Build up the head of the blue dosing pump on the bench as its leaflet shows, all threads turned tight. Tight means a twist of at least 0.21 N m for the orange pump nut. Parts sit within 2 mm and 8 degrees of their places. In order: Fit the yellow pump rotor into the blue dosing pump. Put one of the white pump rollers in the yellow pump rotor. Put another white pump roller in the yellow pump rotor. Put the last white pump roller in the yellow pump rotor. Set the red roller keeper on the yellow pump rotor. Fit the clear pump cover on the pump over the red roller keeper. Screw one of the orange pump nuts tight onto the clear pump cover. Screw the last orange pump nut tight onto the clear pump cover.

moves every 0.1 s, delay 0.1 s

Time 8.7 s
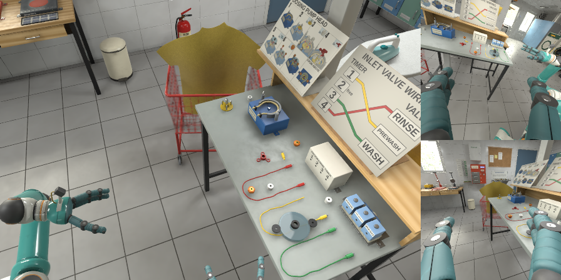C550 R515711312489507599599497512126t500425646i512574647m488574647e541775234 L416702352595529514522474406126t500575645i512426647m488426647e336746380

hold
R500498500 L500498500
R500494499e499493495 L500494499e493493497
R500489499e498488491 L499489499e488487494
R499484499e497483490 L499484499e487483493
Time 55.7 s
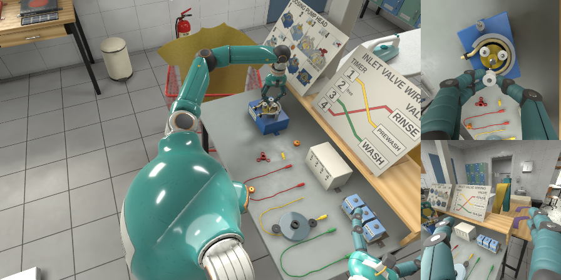C550 R597656313567507574575496433126t500425646i512574647m488574647e541715234 L568724499499600500600501498016t500517646i512483647m488484646e494668495

L500511500
L500506501
hold
L500501500
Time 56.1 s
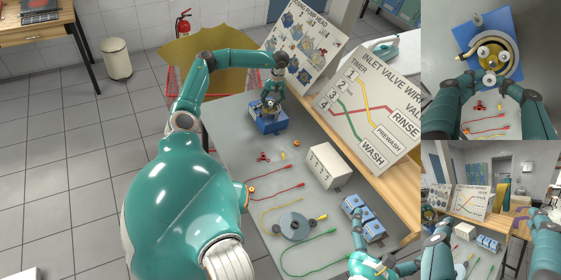C550 R597656313567507574575496433126t500425646i512574647m488574647e541715234 L568729499500600500600500499016t500517646i512483647m488484646e494670495

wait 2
L501504501
L501508501
L500511501
L500512500
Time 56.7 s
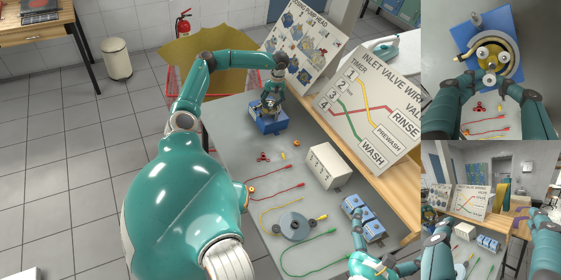C550 R597656313567507574575496433126t500425646i512574647m488574647e541715234 L568730499500600500600500499016t500517646i512483647m488484646e494671495

L500511500
L500508500
L500505500
L500503500
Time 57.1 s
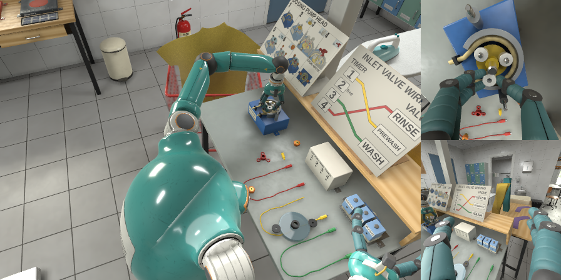C550 R597656313567507574575496433126t500425646i512574647m488574647e541715234 L568735499500600500600500499016t500516646i512483647m488484646e494673495

hold
hold
hold
Lt500498499i500502499m500501500
L500499500t500499500i500501500m500501500
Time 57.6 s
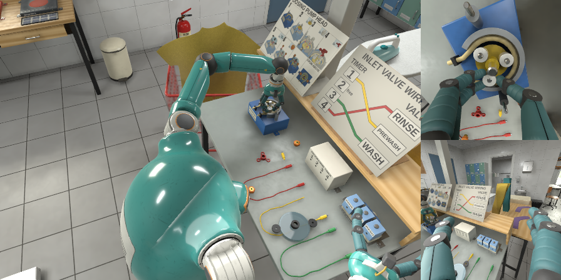C550 R597656313567507574575496433126t500425646i512574647m488574647e541715234 L568736499500600500600500499016t500516646i512483647m488484646e494673496

Lt500502500i500498500m500498500
L500498500t500503500i500497500m500497500
L500496500t500504500i500496500m500495500
L500492499t500505500i500496500
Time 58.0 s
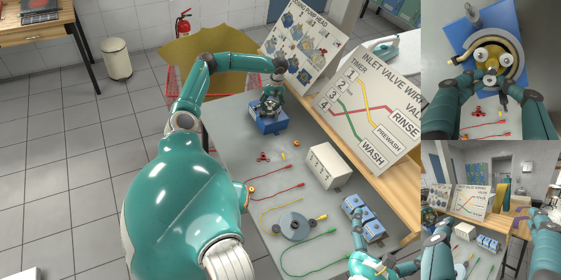C550 R597656313567507574575496433126t500425646i512574647m488574647e541715234 L568735499500600500600500499020t500519646i512481647m488482646e494673496

L500482496500499500500m500498500
L499474491500498500500i500499500
L496474480500495500500
L493481469500492500500
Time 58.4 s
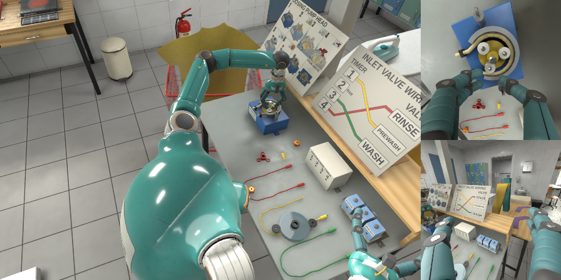C550 R597656313567507574575496433126t500425646i512574647m488574647e541715234 L568726496500600500600500501027t500523646i512478647m488479646e493670495

L492495459500489500500
L491508452500486500500
L491518451500485501500t500499500e503499499
L492524453500485501500
